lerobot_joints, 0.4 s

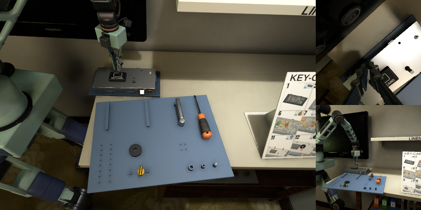R joints -10 42 59 121 -51 47 29, 248 348 59, 0 1 -100, 95 -30 0, 7. Torso joints 308. Base. Camera 506 -229 613, -7 59 -81, 99 17 3
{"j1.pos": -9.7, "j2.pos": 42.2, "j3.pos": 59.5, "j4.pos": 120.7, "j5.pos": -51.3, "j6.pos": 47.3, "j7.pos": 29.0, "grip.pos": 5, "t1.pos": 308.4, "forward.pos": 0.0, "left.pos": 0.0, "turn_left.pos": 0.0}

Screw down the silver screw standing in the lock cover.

{"j1.pos": -17.2, "j2.pos": 36.0, "j3.pos": 48.5, "j4.pos": 120.3, "j5.pos": -40.4, "j6.pos": 41.9, "j7.pos": 72.5, "grip.pos": 0, "t1.pos": 309.3, "forward.pos": 0.0, "left.pos": 0.0, "turn_left.pos": 0.0}
